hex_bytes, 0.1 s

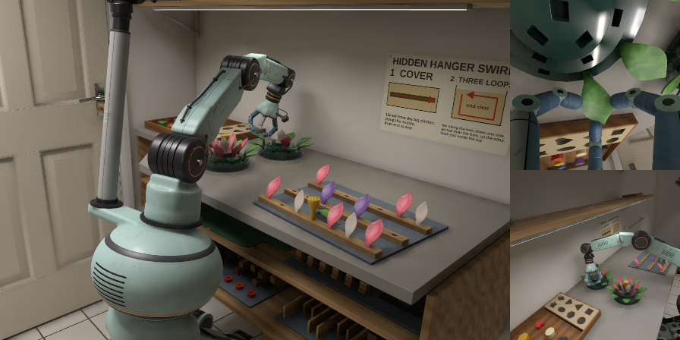R 18 435 1736, -36 93 5, -89 -32 -33, 39, tips 0 -26 132, 25 15 132, -23 14 132. Base. Camera 499, 1 32 95, 100 -2 0

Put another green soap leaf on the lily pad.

7FE7F581A800800800D58800800800800800800800800800800800800
